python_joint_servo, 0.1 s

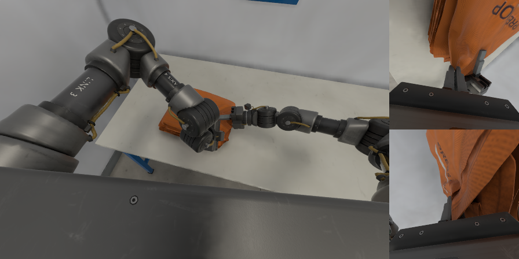R joints 62 45 -96 103 -10 13 -34, 495 -68 106, 14 92 -37, -5 -36 -93, 3. L joints 91 -6 -114 125 -65 -53 117, 401 -77 129, 48 -45 -75, 83 -2 55, 3. Torso joints 766. Base. Head 5 60. Camera 117 6 645, 50 4 -87, 9 -100 0
right.servo_j([1.076, 0.779, -1.672, 1.801, -0.176, 0.225, -0.597])
right.gripper.move(0.003)
left.servo_j([1.594, -0.111, -1.982, 2.181, -1.127, -0.934, 2.033])
left.gripper.move(0.003)
torso.move(0.766)
base.move(0.000, 0.000, 0.000)
head.move(0.088, 1.046)

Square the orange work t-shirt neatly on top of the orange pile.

right.servo_j([1.075, 0.780, -1.670, 1.808, -0.178, 0.202, -0.585])
right.gripper.move(0.000)
left.servo_j([1.570, -0.113, -1.996, 2.170, -1.117, -0.962, 2.017])
left.gripper.move(0.005)
head.move(0.087, 1.046)
